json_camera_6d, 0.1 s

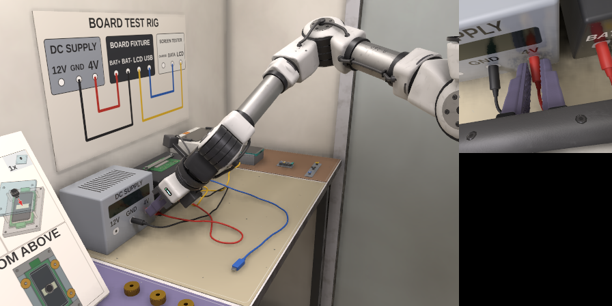R -161 119 846, -64 58 50, 42 -28 86, 13. Base. Camera 430, 0 -95 -32
{"arm": {"position": [-0.161, 0.119, 0.846], "rotation": [-0.640, -0.766, 0.064, 0.423, -0.281, 0.861], "gripper": 0.013}, "base": [0.000, 0.000, 0.000]}

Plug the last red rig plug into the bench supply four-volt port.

{"arm": {"position": [-0.161, 0.119, 0.846], "rotation": [-0.637, -0.769, 0.062, 0.423, -0.281, 0.861], "gripper": 0.025}, "base": [0.000, 0.000, 0.000]}
